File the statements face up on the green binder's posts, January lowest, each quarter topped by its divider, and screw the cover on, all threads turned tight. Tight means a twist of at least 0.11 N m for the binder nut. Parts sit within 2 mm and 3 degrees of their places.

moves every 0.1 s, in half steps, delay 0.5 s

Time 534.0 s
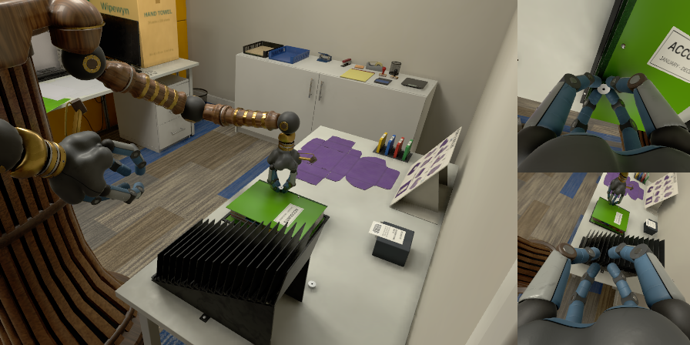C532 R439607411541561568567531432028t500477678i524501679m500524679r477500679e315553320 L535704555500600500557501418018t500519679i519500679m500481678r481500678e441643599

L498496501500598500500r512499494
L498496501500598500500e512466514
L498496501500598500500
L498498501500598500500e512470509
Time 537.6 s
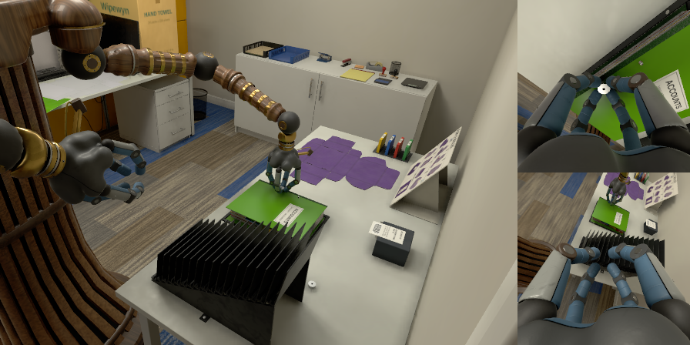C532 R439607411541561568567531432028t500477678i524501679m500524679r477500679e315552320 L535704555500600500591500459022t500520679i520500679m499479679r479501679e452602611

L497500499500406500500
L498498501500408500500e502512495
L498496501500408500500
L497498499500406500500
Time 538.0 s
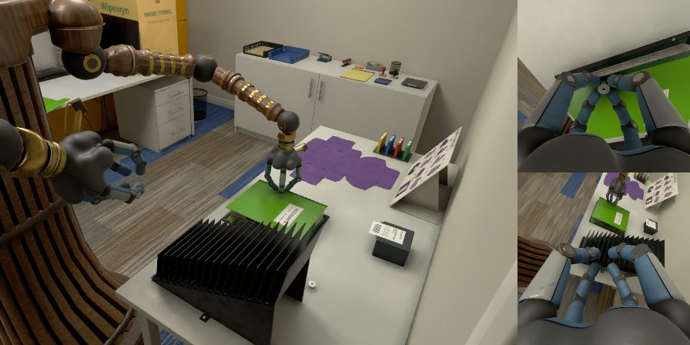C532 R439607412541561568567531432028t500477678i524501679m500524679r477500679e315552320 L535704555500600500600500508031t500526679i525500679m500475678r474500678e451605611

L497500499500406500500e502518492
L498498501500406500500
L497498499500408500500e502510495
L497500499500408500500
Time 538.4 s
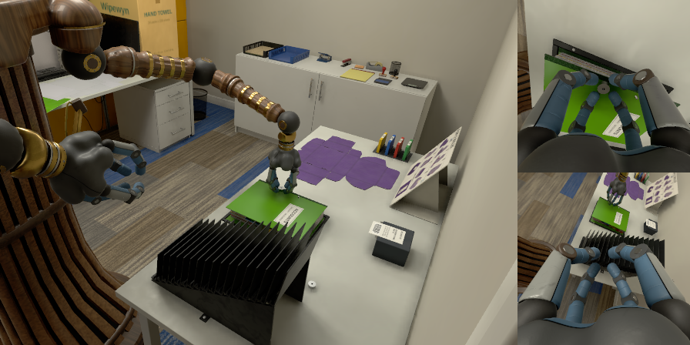C532 R439607411541561568567531432028t500477678i524501679m500524679r476500679e315552320 L535704555500600500570500571034t500527679i527500679m500473679r473500679e450609611

L500498500500406500500
L498498501500406500500e501516493
L497498499500408500500
L497498499500408500500
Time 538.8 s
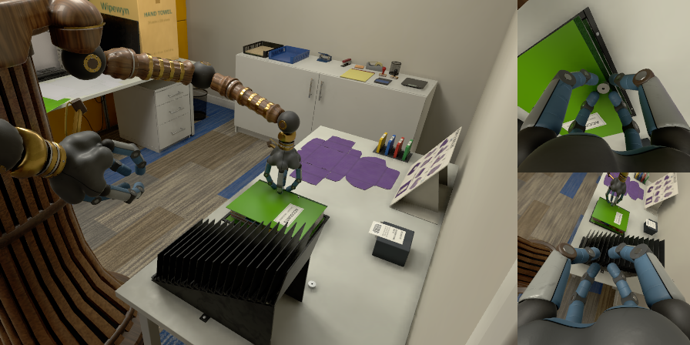C532 R439607411541561568567531432028t500477678i524501679m500524679r476500679e315553320 L535704555500600499506501600034t500527679i527500679m500473679r473500679e449612611

L497498499500406500500e500520491
L498498501500406500500
L499498498500404500500
L497498499500402500500e499522489
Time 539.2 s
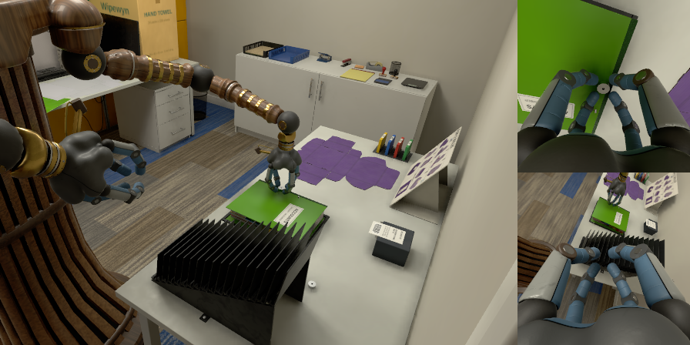C532 R439607411541561568567531432028t500477678i524501679m500524679r477500679e315553320 L535704555500600500439500579034t500527679i527500679m500473679r473500679e448616611

L497498499500402500500
L498498501500402500500e499522489
L497500499500402500500
L497498499500404500500e498524488
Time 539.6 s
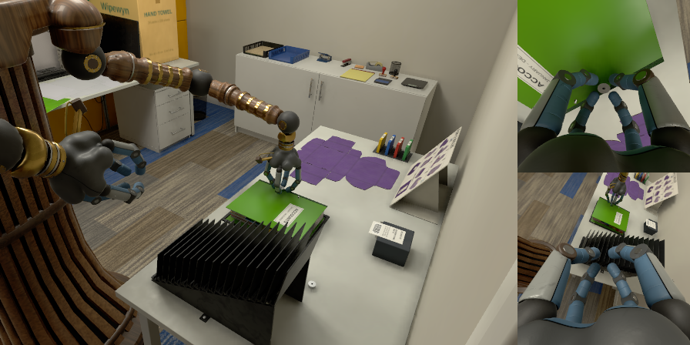C532 R439607411541561568567531432028t500477678i524501679m500524679r477500679e315553320 L535704555500600500402500519034t500527679i527500679m500473679r473500679e446621610

L498498501500404500500
L498498501502414499500e498520488
L497498499502452499500
hold
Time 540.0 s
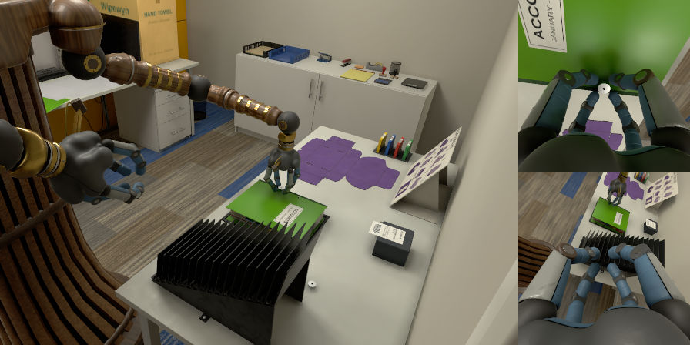C532 R439607411541561568567531432028t500477678i524501679m500524679r477500679e315553320 L535704555500600500415500447034t500527679i527500679m500473679r473500679e445626608

hold
L498498501500500500500t500499500i499500500m500501500
L498500501t500495500i495500500m500505500r505500500
hold
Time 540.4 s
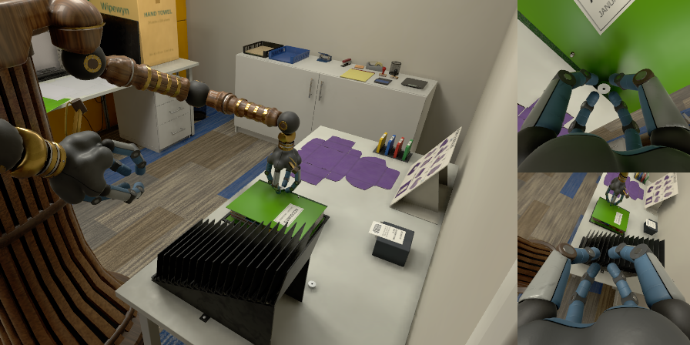C532 R439607411541561568567531432028t500477678i524501679m500524679r477500679e315553320 L535704555500600500458500409034t500527679i527500679m500473679r473500679e444630607

Lt500495500i495500500m500505500r505500500
Lt500495500i495500500m500506500r505500500
Lt500495500i495500500m500506500r505500500
Lt500499500i495500500m500506500r505500500
Lt500498499i498500499m500503498r502500499
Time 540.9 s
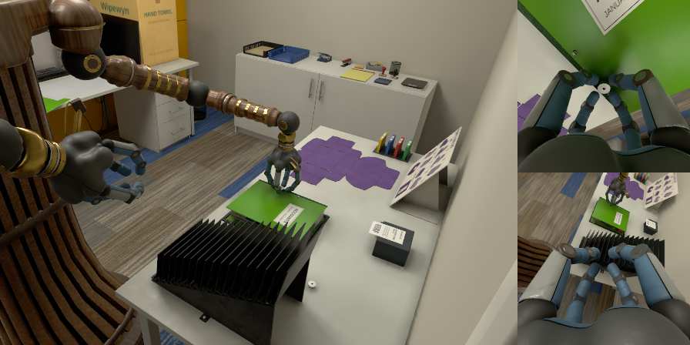C532 R439607411541561568567531432028t500477678i524501679m500524679r476500679e315553320 L535704555500600500459500409029t500524679i525500679m500476679r475500679e444630607

Lt500493496i491500495m500510494r508499495
Lt500488494i485500491m500516490r515499491
Lt500487493i482500489m500519489r518500490
Li483500490
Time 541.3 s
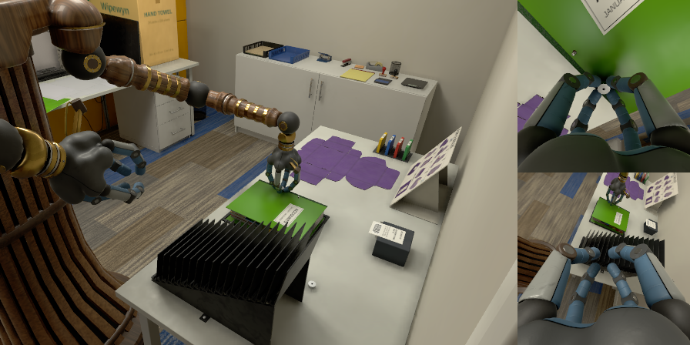C532 R439607411541561568567531432028t500477678i524501679m500524679r477500679e315553320 L535704555500600500459500409020t500520680i520500680m500480680r480500679e444630607

hold
L497496499499530498500r516500491
L497496499499572498500
L498496501500594500500e512470505
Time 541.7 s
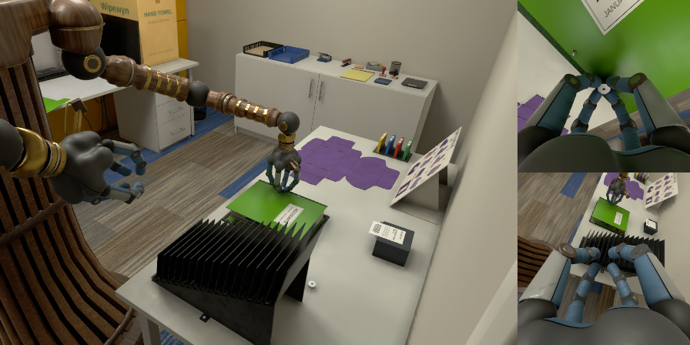C532 R439607411541561568567531432028t500477678i524501679m500524679r477500679e315553320 L535704555500600500459500409018t500519679i518500678m500482679r481500678e444630607

L498496501500598500500
L498496501500598500500e514472504
L498496501500596500500
L498496501500594500500e513476499
L498496501500594500500
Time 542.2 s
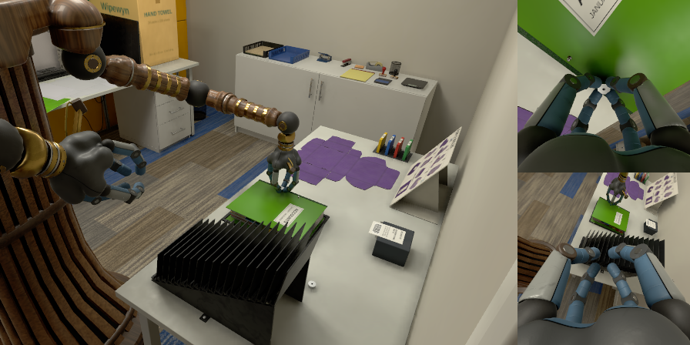C532 R439607411541561568567531432028t500477678i524501679m500524679r476500679e315552320 L535704555501600500430500429017t500519679i518500678m499482679r481501678e444627608

L498496501500594500500e510474501
L498496501500594500500
L498496501500594500500
L498496501500594500500e510482497
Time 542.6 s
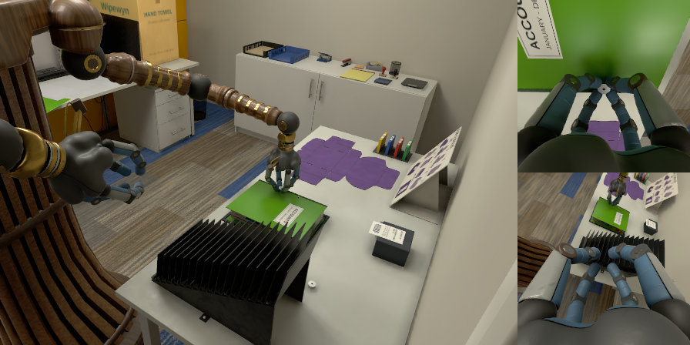C532 R439607411541561568567531432028t500477678i524501679m500524679r476500679e315553320 L535704555500600500400500495017t500519679i518500678m499482679r481501678e446622610

L498496501500594500500
L498496501500594500500e513480495
L498496501500588500500i483502491m502518490r516499491
L497496499500564500500
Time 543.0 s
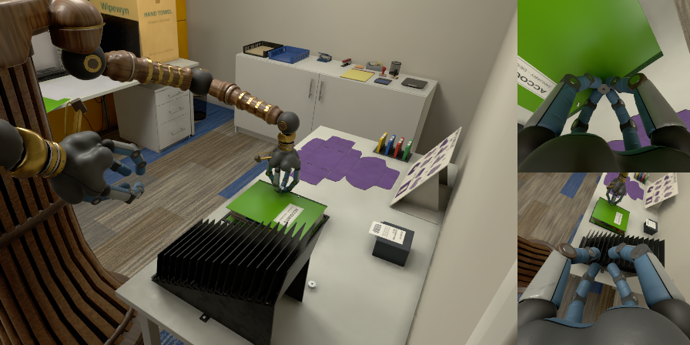C532 R439607411541561568567531432028t500477678i524501679m500524679r477500679e315553320 L535704555500600500421500562017t500519679i518500678m499482679r481501678e447617610

L497496499500540500500i484504491m505518490r517497491
L500496500499532498500e507490496
L497498499500498500500i485505491r517495490
hold
